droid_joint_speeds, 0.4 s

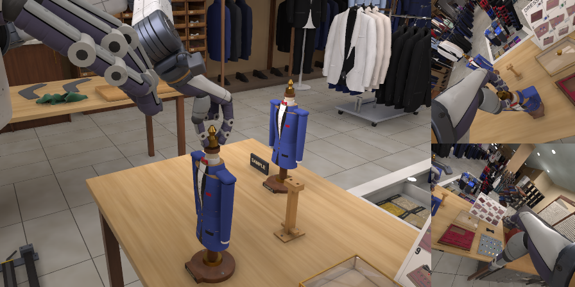R joints 112 100 -79 114 103 -65 -2, 449 -432 1366, 32 11 -94, 89 32 34, 96, tips 15 -12 123, 21 106 124, 4 106 125, -13 107 122, -28 104 102. L joints 105 11 -106 97 71 -94 120, 552 7 1172, 0 0 -100, -83 -56 0, 19, tips 16 -30 125, 24 -63 125, 6 -65 125, -10 -40 66, -21 -39 60. Torso joints 856. Camera 551 -670 1458, 1 92 -40, 100 -1 0

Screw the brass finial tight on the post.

[0.00, 0.00, -0.01, -0.01, 0.00, 0.01, -0.01, 0.00, 0.000, 0.000, 0.000, 0.000, 0.000, 0.000, 0.000, 0.000, 0.000, 0.000, 0.000, 0.000, 0.000, 0.000, 0.000, -0.03, 0.55, 0.01, 0.34, -0.23, 1.11, -1.65, 0.99, 0.002, -0.026, -0.008, -0.003, 0.010, -0.006, 0.000, 0.011, -0.006, 0.000, 0.002, -0.010, 0.002, 0.000, -0.006, 0.001]
